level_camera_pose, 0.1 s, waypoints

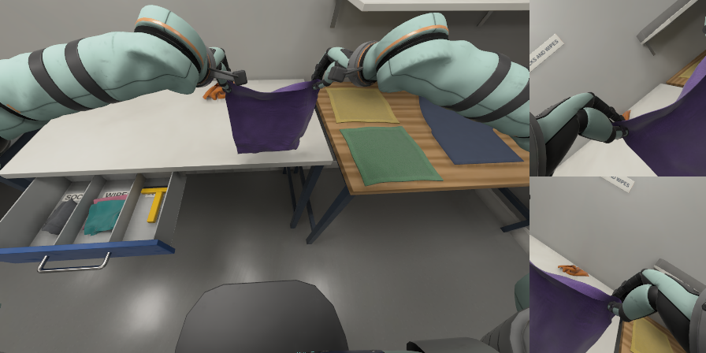R 123 219 416, -32 88 34, -5 -38 92, 0, tips 14 36 103, 17 46 105, 4 44 104. L -83 219 405, 16 91 38, 5 38 -92, 0, tips 12 -34 105, 19 -42 105, 3 -36 104. Base. Head -3 45. Camera 1310, 1 82 57, 100 -1 0
R531555354468588534495462592000t500500500i500500500m500500500 L479555351516591538505538408000t500500500i500500500m500500500 B500500500 E500500

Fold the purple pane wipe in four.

Rt501514494i499488495m500498499 Lt502480491i497515493m502505497 B499500500 E502500
